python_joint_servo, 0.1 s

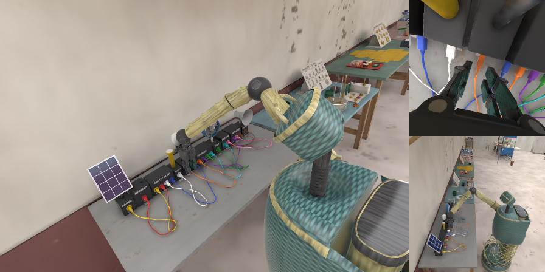R joints 122 15 42 89 -53 -59 49, 815 -44 75, 0 -1 -100, -1 -100 1, 32. Torso joints 546. Base. Camera -153 532 976, 68 -51 -52, -66 -74 -14
arm.servo_j([2.130, 0.270, 0.729, 1.551, -0.918, -1.021, 0.859])
arm.gripper.move(0.032)
torso.move(0.546)
base.move(0.000, 0.000, 0.000)

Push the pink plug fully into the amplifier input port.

arm.servo_j([2.187, 0.291, 0.739, 1.648, -0.925, -1.017, 0.915])
arm.gripper.move(0.058)
